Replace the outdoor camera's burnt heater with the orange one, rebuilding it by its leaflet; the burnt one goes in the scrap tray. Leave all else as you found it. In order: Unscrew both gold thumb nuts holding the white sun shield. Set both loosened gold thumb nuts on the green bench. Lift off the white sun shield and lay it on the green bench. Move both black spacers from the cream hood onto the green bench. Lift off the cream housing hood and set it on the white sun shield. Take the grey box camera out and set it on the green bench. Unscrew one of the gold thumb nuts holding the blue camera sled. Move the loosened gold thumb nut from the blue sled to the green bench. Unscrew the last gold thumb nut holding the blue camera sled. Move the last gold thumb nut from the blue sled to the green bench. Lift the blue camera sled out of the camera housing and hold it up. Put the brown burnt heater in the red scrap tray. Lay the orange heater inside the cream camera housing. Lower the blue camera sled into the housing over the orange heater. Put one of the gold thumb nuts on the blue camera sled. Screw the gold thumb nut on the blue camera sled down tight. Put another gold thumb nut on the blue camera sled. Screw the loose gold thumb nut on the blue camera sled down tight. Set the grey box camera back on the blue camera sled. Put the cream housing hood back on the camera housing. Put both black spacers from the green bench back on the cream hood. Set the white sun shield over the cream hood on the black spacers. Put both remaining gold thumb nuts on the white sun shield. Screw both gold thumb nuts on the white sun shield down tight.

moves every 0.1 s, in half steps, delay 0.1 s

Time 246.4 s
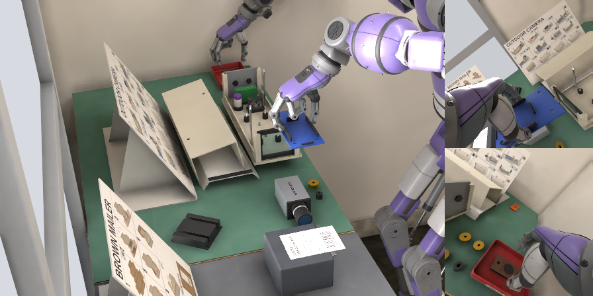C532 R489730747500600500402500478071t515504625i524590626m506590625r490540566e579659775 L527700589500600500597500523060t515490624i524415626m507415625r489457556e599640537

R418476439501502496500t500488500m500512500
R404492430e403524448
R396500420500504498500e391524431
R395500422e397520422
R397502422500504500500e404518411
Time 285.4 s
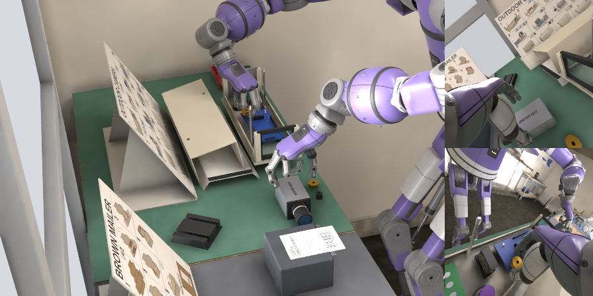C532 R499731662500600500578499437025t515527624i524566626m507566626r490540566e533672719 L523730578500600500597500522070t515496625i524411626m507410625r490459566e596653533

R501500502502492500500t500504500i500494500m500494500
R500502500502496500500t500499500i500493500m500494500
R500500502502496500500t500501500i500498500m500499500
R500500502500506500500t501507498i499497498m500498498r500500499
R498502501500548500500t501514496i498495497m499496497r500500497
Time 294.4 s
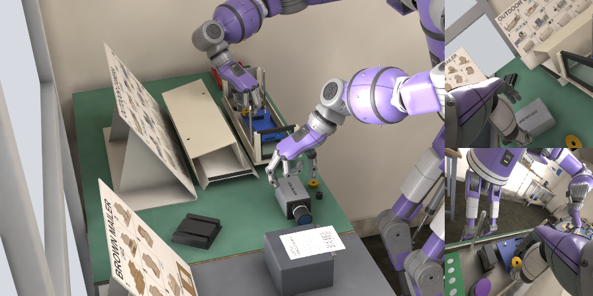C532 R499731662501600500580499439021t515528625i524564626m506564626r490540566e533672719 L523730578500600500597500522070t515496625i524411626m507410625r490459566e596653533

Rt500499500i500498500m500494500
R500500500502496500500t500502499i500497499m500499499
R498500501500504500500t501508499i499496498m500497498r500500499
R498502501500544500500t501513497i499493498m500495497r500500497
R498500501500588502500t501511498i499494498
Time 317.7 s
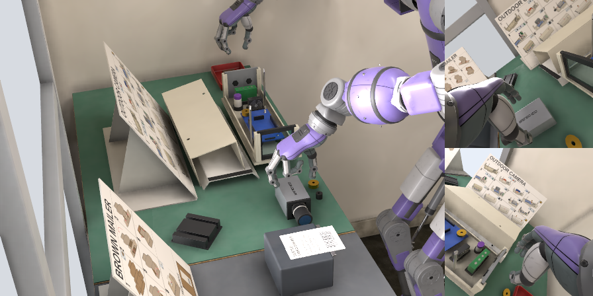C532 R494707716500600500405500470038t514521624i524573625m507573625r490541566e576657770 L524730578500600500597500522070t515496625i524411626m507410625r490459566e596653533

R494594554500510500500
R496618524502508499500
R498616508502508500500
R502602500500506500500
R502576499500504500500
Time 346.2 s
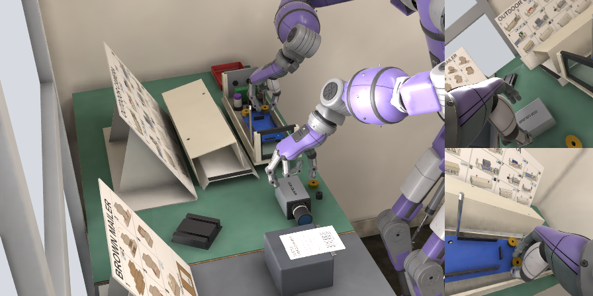C532 R512731665500600500407500537019t515528625i525561626m507563626r490543556e540680732 L523730578500600500597500522070t515496625i524411626m507410625r490459566e596653533

R502500500500488500500t500498500i500501500m500501500e502488511
R500500500500452500500t500498500i500501500m500502500
R500500500500414500500t500497500i500503500m500503500
R501500502500392500500t500497500i499507500m500505499r500499504
R501498502498388500500r500499505e550456577
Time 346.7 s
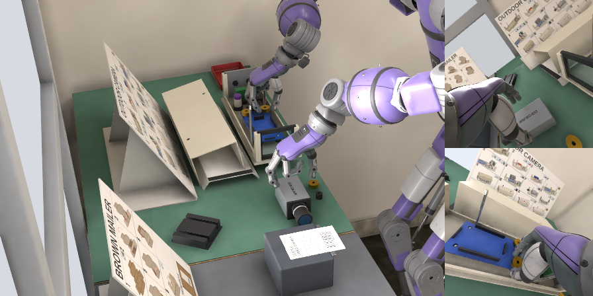C532 R512731665500600501401501486027t515525625i525566626m507567626r490541557e546674744 L524730578500600500597500522070t515496625i524411626m507410625r490459566e596653533

R500498500499390498500r500498506
R500500500499396498500r500499506e527456541
R500500500498406500500r500500505
R498498501498416501500
R498498500498422500500t500501500
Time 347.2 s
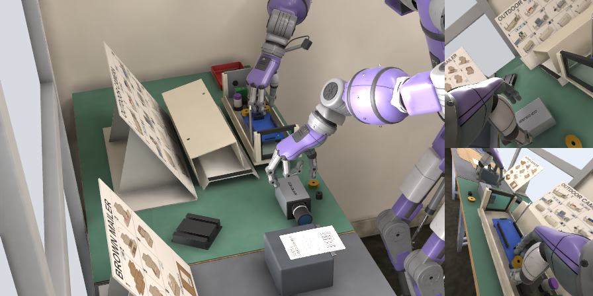C532 R512731666500600501454501411031t515524624i524570626m507570625r490540565e552665753 L524730578500600500597500522070t515496625i524411626m507410625r490459566e596653533

R496498499498422500500
R496498499498420500500
R500500500498418500500
R502500499498406500500
R500500498500392500500
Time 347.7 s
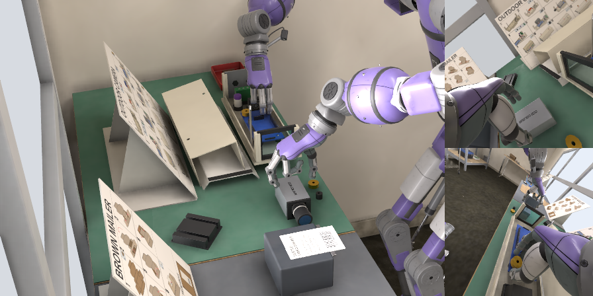C532 R512731666500600500529500404030t515525624i524570626m507570625r490540566e546667746 L524730578500600500597500522070t515496625i524411626m507410625r490459566e596653533

R500500498500388500500
R500500498500392498500t500503500i500495500m500497500e450506414
R500500500500430498500t500505500i500493500m500495500
R500498500502468500500t500505500i500493500
R501500502502490500500t499500500i500493499m500495500
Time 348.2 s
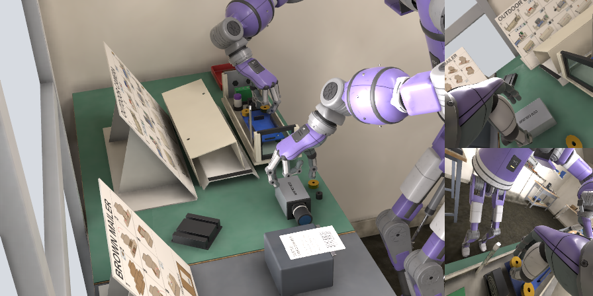C532 R512731665500600500580500440022t515528625i524563626m507565625r490540566e537669731 L523730578500600500597500522070t515496625i524411626m507410625r490459566e596653533

R502500500502494500500i500498499m500495500
R500500500500494500500m500495500
R498500500500504500500t501505499i499497500m500500499
R498502501500544500500t501510498i499495499m500499499r500500499
R500502502501588502500t501512497i499493498m499496498r500500497e538492573
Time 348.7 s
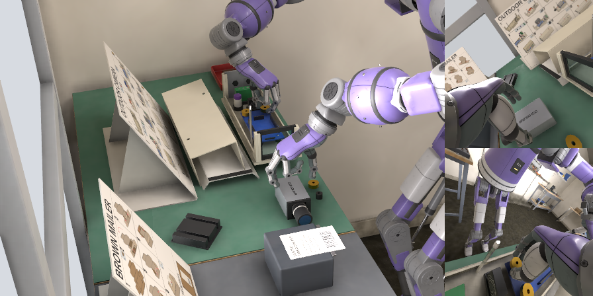C532 R512731665500600501568500427019t514529624i524562626m507562625r490540565e538669732 L523730578500600500597500522070t515496625i524411626m507410625r490459566e596653533

R501500502501612502500i499492497
R501500502500614500500t503511497i498491497m500495498r500500497
R500500502498604500500t504513497m500494498r500500497
R500500502498588501500i498491497e535478545
R502500500500582502500i498490497r500500497
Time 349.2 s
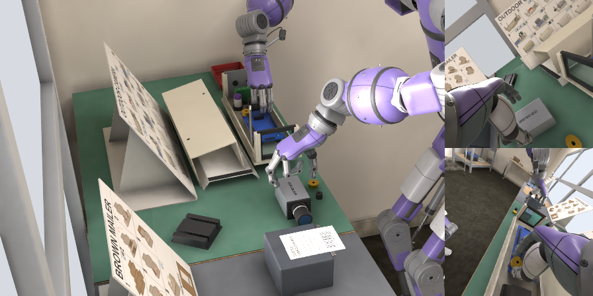C532 R512731665500600501485501401017t513530624i524562626m506562625r490540560e549665750 L524730578500600500597500522070t515496625i524411626m507410625r490459566e596653533

R502500500500580500500
R502500500498580500500t504513496r500501497
R502500500500580500500
R502500500500588500500
R502500500500594502500t505512497m500494497r500501499
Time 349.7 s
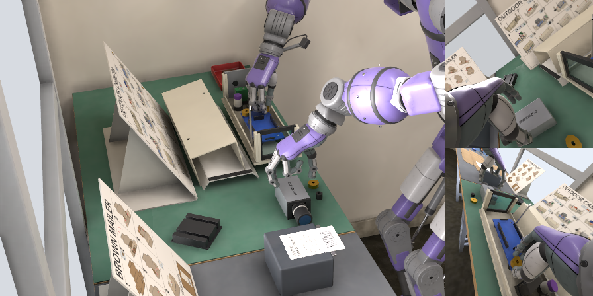C532 R512731666501600501428502430017t513530624i524562626m506562625r490541557e552666752 L523730578500600500597500522070t515496625i524411626m507410625r490459566e596653533

R502500499500604502500
R500500498501612502500
R500500498502618500500r500501499
R502500499501620502500t503512497i498491497m500495498e447542401
R502498499501586502500t502505499i499496499m500498499
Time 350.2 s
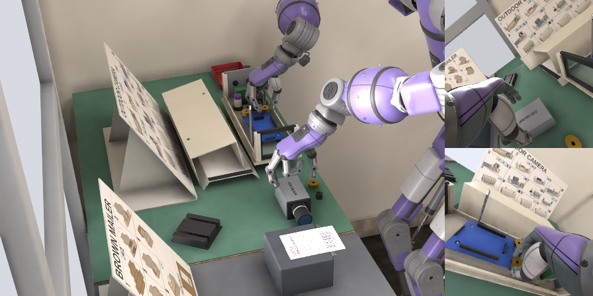C532 R512731666500600500404500529018t514529624i524562626m506562625r490543556e542677736 L523730578500600500597500522070t515496625i524411626m507410625r490459566e596653533

Rt500500499i500501500m500501500r500499501
R500500498502506500500t500499500i500501500m500501500
R500500500500494500500t501499500i500502500m500501500
R500500500500464498500t501498500i500502500m500502500
R500500500500424498500t501496500i500504500m500504500
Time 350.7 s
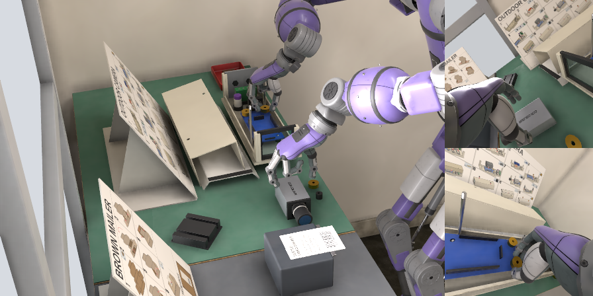C532 R512731665500600500404500527022t514527624i524565626m506564625r490542557e541677734 L524730578500600500597500522070t515496625i524411626m507410625r490459566e596653533

R502500500500396500500i500505500m500505500r500499504e544462582
R502500500500388500500t501498500m500504500r500499505
R502500500498388500500r500499506
R500500500498394500500r500499505e534458549
R500498502498404500500r500499504
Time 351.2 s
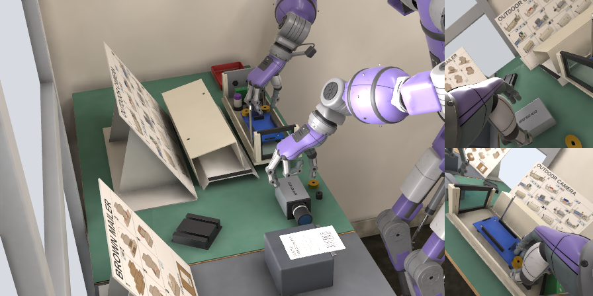C532 R512731665500600501427501432030t515524624i524570626m506569625r490540564e551668751 L524730578500600500597500522070t515496625i524411626m507410625r490459566e596653533

R498498501498412500500
R498498501498418500500
R498500500498422500500i500499499
R498500500500422500500
R498500500500422500500e478520472
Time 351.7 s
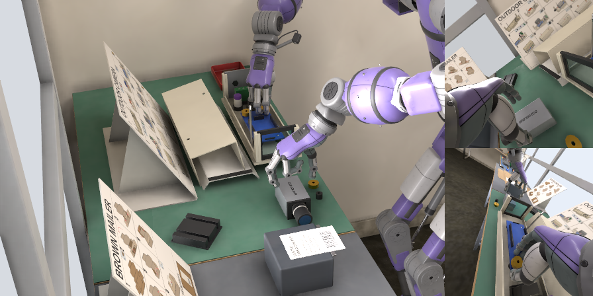C532 R512731666500600501483501402030t515524624i524569625m506569625r490540566e550664751 L524730578500600500597500522070t515496625i524411626m507410625r490459566e596653533

R500500500499412498500
R502500499499400498500
R500498498500390500500
R500500498500386500500i500501500
R500500498500412500500t500504500i500496500m500496500
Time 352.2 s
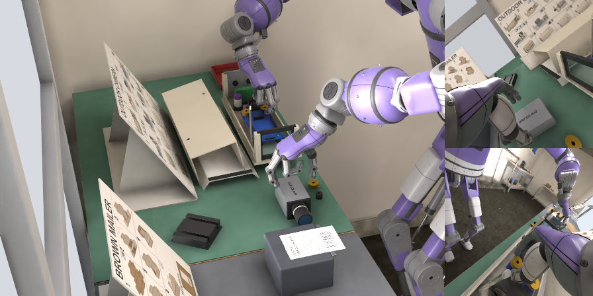C532 R512731665500600500565500424030t515524624i524569625m506569625r490540566e540670736 L523730578500600500597500522070t515496625i524411626m507410625r490459566e596653533

R500500498500452500500
R500500502502484500500m500496500
R501500502502494500500t500499500i500496500m500496500
R500500500502496500500i500496500m500496500
R500500500500496500500i500496500m500496500
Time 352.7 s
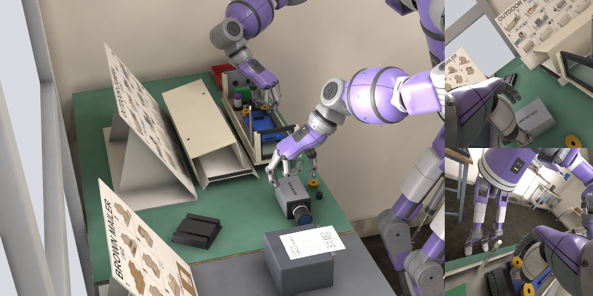C532 R512731665500600500581500442022t515526624i524562625m506563625r490540566e537670730 L524730578500600500597500522070t515496625i524411626m507410625r490459566e596653533

R500500500500526500500i500496500m500500501
R500502502502572500500t500503500i499499500m500499500e530492558
R500502502502606500500t501509498i499498499m500497498r500501498
R498500501500616502500t501514497i498495498m500494497r500500497
R498500501498608501500m499493497r500500497e551482571
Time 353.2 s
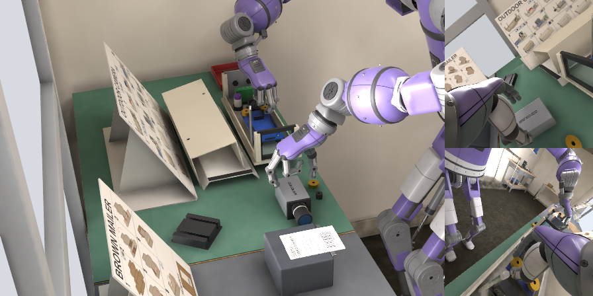C532 R512731665500600502531502405018t515529624i524562625m506563625r490540564e545669744 L524730578500600500597500522070t515496625i524411626m507410625r490459566e596653533

R500500502498596501500i499494498r500500497
R500500502500588500500r500500497
R500500500500584500500i499493498m500493497r500500497
R500500500500582500500r500501497
R500500500500582502500r500501497
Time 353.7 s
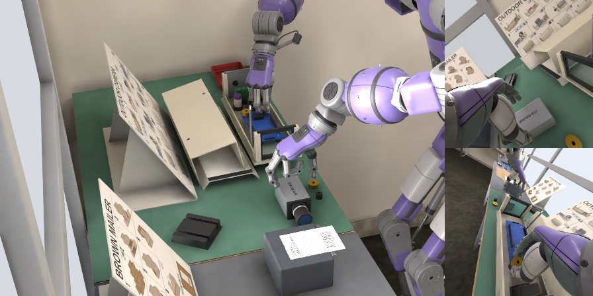C532 R512731665501600501449502414017t515530624i524562625m506563625r490541559e552666753 L524730578500600500597500522070t515496625i524411626m507410625r490459566e596653533

R500500500500586502500
R500500500500594502500
R500500502500600502500r500501499
R500500502500610502500
R500500502500618500500e449540420
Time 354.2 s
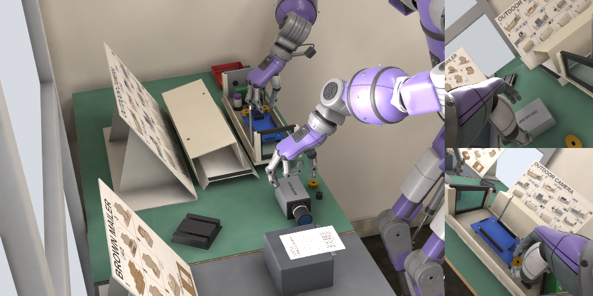C532 R512731665500600500401500486017t516530624i524562625m506563625r490542557e548674746 L524730578500600500597500522070t515496625i524411626m507410625r490459566e596653533

R500500500500620500500t500510497r500501499
R500498500502592500500
R502498500502548500500
hold
Rt501506499i499496499m500496499
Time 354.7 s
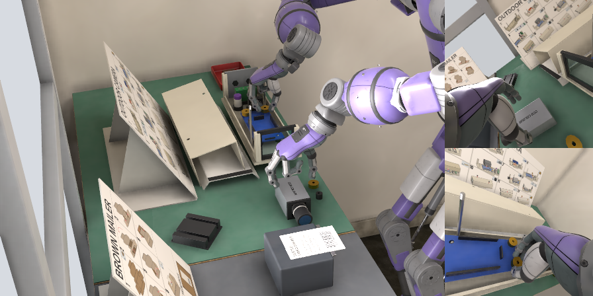C532 R512731665500600500407500538017t515530624i524561625m506563625r490543556e540681731 L523730578500600500597500522070t515496625i524411626m507410625r490459566e596653533

Rt501507498i498495498m500495498
Rt500504499i499497499m500497499
R501500502502496500500t499500500i500499500m500499500
R501498502500494500500t500499500i500501500m500501500
R501498502500494500500t500499500i500501500m500502500
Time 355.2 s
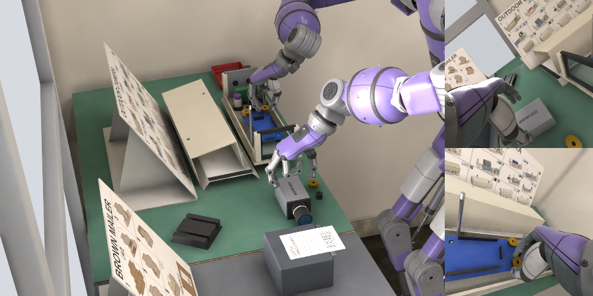C532 R512731665500600500407500536020t515528624i524563626m506564626r490543556e541680732 L523730578500600500597500522070t515496625i524411626m507410625r490459566e596653533

R500500500500472500500t500498500i500502500
R500502500500430498500t500497500i500502500m500503500e525468559
R500502502500398498500t500497500i500503500
R501498502498388500500t500499500i500504500m500503500r500499502
R502500500498388500500r500499505e547458573
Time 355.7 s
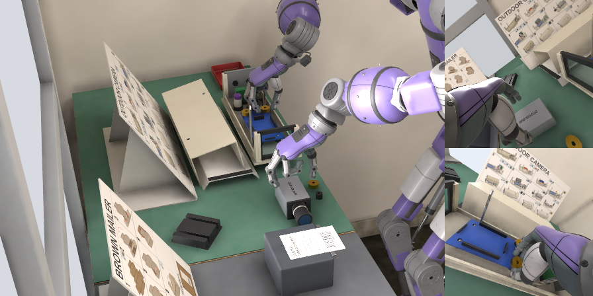C532 R512731666501600501403501476027t515525624i524567626m506567626r490543556e548674746 L524730578500600500597500522070t515496625i524411626m507410625r490459566e596653533

R500500500498392500500t500500501r500499505
R500500500498400500500i499501500r500499506e519456531
R500496500498410500500t500499500r500499505
R498496500498418500500r500499504
R496498499498420500500m501501500
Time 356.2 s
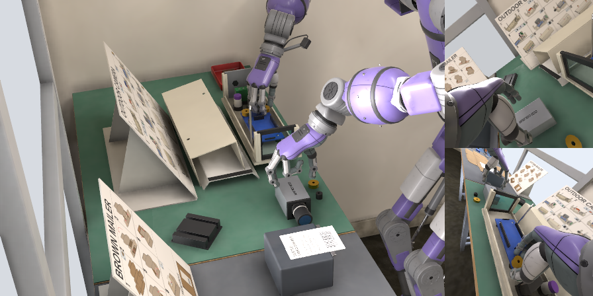C532 R512731666500600501461501408029t515525624i523569626m506569626r490541565e552664753 L524730578500600500597500522070t515496625i524411626m507410625r490459566e596653533

R496500499498420500500
R498500500500420500500r500500501
R500500500500412498500
R500498498499400498500
R500498498498392500500
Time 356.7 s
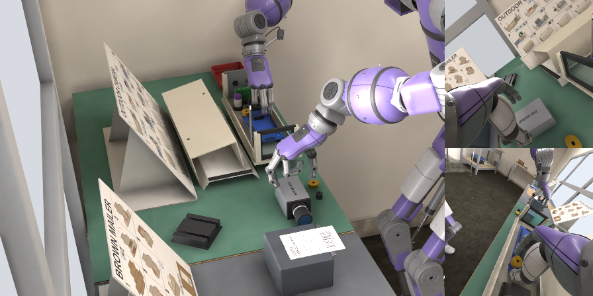C532 R512731666500600501539500408030t515524624i523569626m507569626r490540566e545667744 L524730578500600500597500522070t515496625i524411626m507410625r490459566e596653533

R500500498498386500500
R502500499500408500500t500504500i500494500m500494500
R500500498502450500500
R500500502502482500500t500504501i500494500m500494500
R501502502502494500500t500499500i500494500m500494500
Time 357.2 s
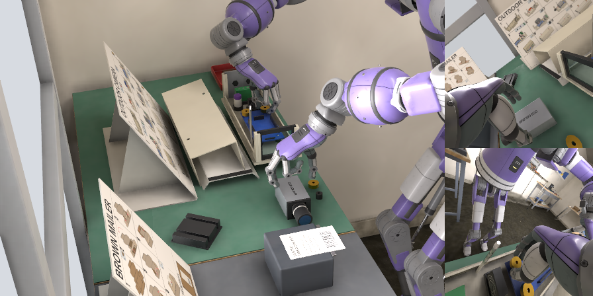C532 R512731665500600500580500440021t514527625i524563626m507563626r490540566e537670731 L524730578500600500597500522070t515496625i524411626m507410625r490459566e596653533

R500502500500496500500i500496500m500494500
R500502500500496500500t501506499i500497499m499498499
R500502502502522500500t501512497i499495498m499496497r500500497e508492518
R500502502502568500500t502517496i499493497m499494496
R500500502500604500500t502515496r500500497
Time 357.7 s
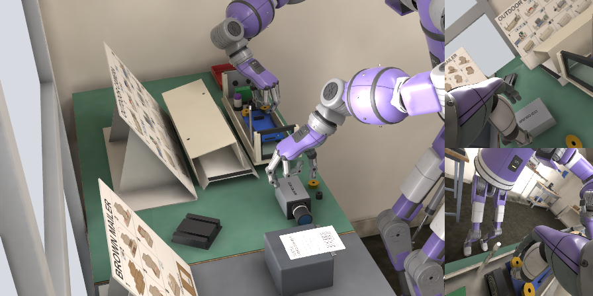C532 R512731665500600501568501427018t514528624i524562626m506561625r490541564e539669735 L523730578500600500597500522070t515496625i524411626m507410625r490459566e596653533

R500500502500614502500i499492497m500493497r500500497e554484585
R500500502500612502500r500500497
R500500502498598501500r500500497
R501500502498590500500
R501500502498584500500r500501497
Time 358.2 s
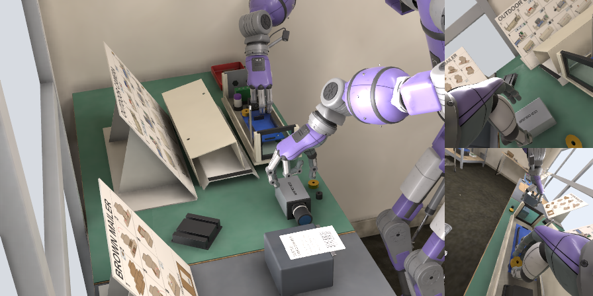C532 R512731665500600501476501403018t513529624i524562625m506562625r490541559e550665751 L524730578500600500597500522070t515496625i524411626m507410625r490459566e596653533

R502500500500582500500
R502500500500582502500
R502500500500588502500t504513496i498491497r500501498
R502500500500592502500
R502500500500600502500
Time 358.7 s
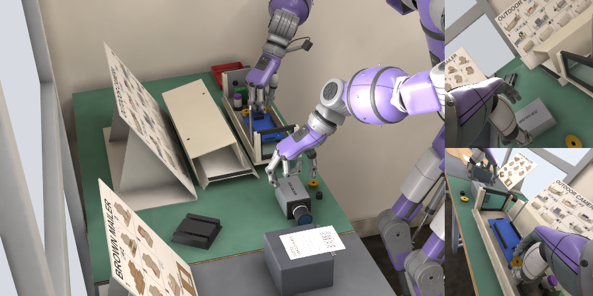C532 R512731666501600501421501439017t514530624i524562625m506562625r490542556e552669752 L523730578500600500597500522070t515496625i524411626m507410625r490459566e596653533

R500500500500610502500e458536443
R500500500500618502500
R500498498502618500500
R502498499502596500500t501508499i499495499m500496499e458534414
R502498499501550502500t500501500i500499500m500499500
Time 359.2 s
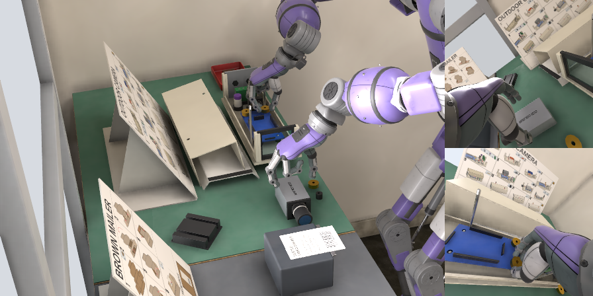C532 R512731666501600500405501530018t514529624i524562625m506562625r490542556e541678734 L523730578500600500597500522070t515496625i524411626m507410625r490459566e596653533

Rt500499500i500501500m500501500
R500500500500498500500t500499500i500502500m500502500
R500500500500476498500t501498499i500502499m500502499
R500500500500436500500t501497500i500502500m500502500
R500500500500402500500t500497500i500503500m500503500
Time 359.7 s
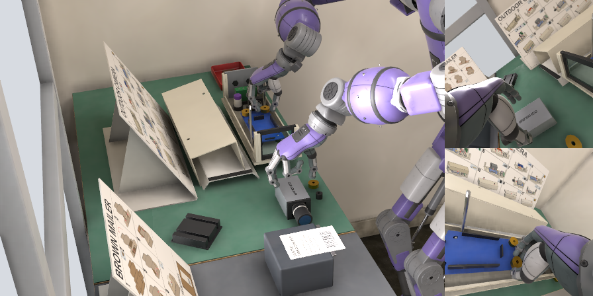C532 R512731665500600500401500516024t515526624i524565625m506565625r490542556e542677737 L523730578500600500597500522070t515496625i524411626m507410625r490459566e596653533

R501500502500388500500t500499500e550456586
R500498502500388500500i500502500m500502500r500500501
R500498500498392500500i500502500m500502500r500499505
R500500500498398500500m500502500e523460534
R500498500498410500500i499501500r500499505
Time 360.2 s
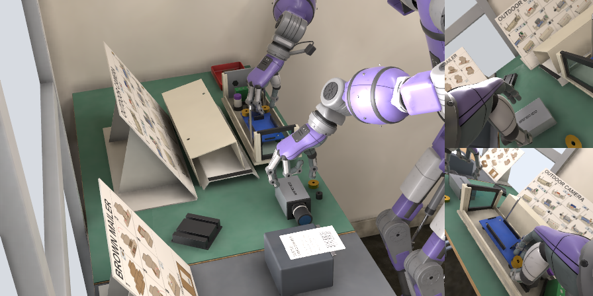C532 R512732666500600502436501423028t515525624i524569625m506569625r490541560e552667752 L524730578500600500597500522070t515496625i524411626m507410625r490459566e596653533

R498498500498420500500t500499501r500499505
R496498499498422500500r500499505
R496498499498422500500
R498498500500420500500
R500500500500410498500
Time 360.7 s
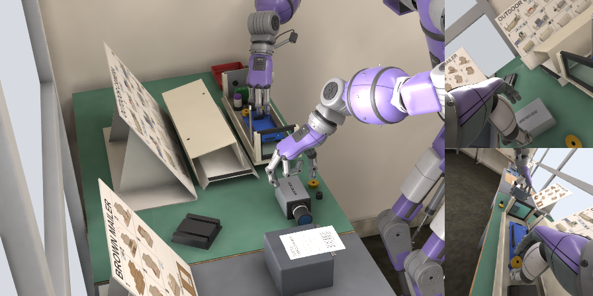C532 R512731666500600501493501400030t515524625i524569625m506569625r490540566e549664750 L524730578500600500597500522070t515496625i524411626m507410625r490459566e596653533

R500500498499400498500
R500500498499390498500
R502500499500388500500
R502498499500404500500t500506500i500495500m500495500e458504424
R500500500500446500500
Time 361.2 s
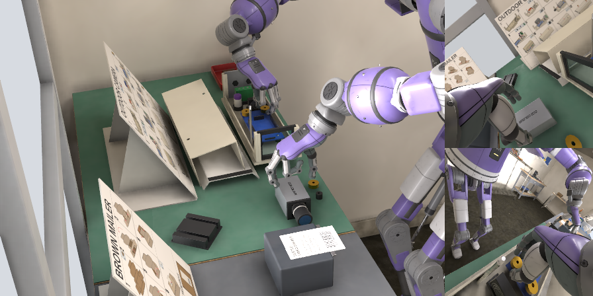C532 R512731665500600500575500433028t515525625i524568625m506568625r490540566e538669733 L523730578500600500597500522070t515496625i524411626m507410625r490459566e596653533

R498500501502480500500t500506500i500495500m500495500
R500502502502494500500t500500499i500495500m500495500
R500500500502496500500i500495500m500499500
R500500500500496500500t500504499i500499499m500499499
R500500500500518500500t501511498i500498499m500497498r500500499
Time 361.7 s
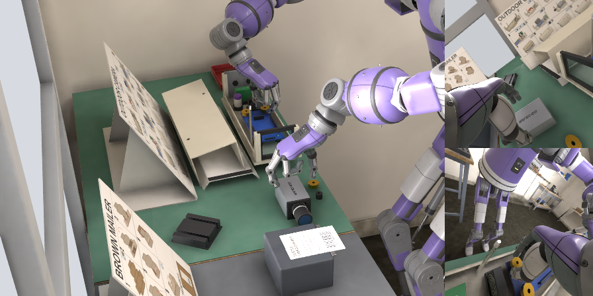C532 R512731665500600500581500441020t515528624i524562625m506564625r490540566e536669730 L524730578500600500597500522070t515496625i524411626m507410625r490459566e596653533

R500502500500562500500t501514497i499497498m500495498r500500497
R500502500500598502500i499496499e545490580
R502500500500614502500i499495499r500500497
R500500500500610500500t502512497m499494498r500500497
R500500500498596500500t502513496i499494498m499493497
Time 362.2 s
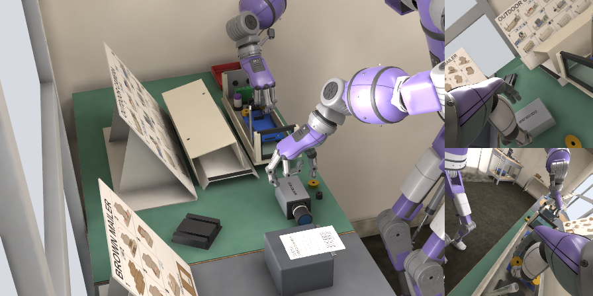C532 R512731666500600501516501401018t514530624i524562625m506564625r490540562e546667746 L524730578500600500597500522070t515496625i524411626m507410625r490459566e596653533

R500500500500586500500t503515496i499493498m500492497r500500497e530478538
R502502500500580500500
R502502500500578500500r500501497
R502502500500578500500
R502502500500582500500
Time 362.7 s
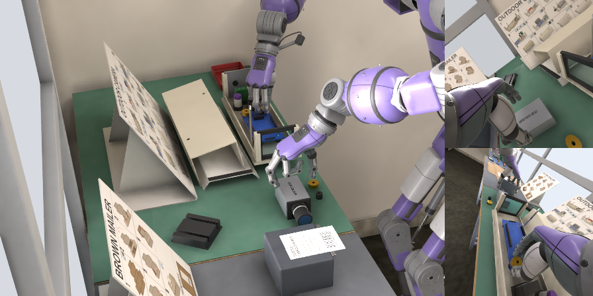C532 R512731666500600501447501415017t514531624i524562625m507564625r490541558e552664753 L523730578500600500597500522070t515496625i524411626m507410625r490459566e596653533

R500502500500590500500r500501499
R500500500500598502500
R500500500500608502500
R498502500500616500500t504514496r499501499
R498502500502620500500e444542407
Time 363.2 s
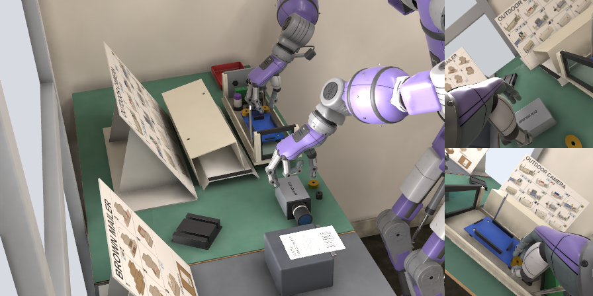C532 R512731665500600499400500497017t514531624i524562625m507564625r490543556e546673744 L524730578500600500597500522070t515496625i524411626m507410625r490459566e596653533

R500500500504610501500
R500500500504568501500
R500500500502526499500
hold
hold
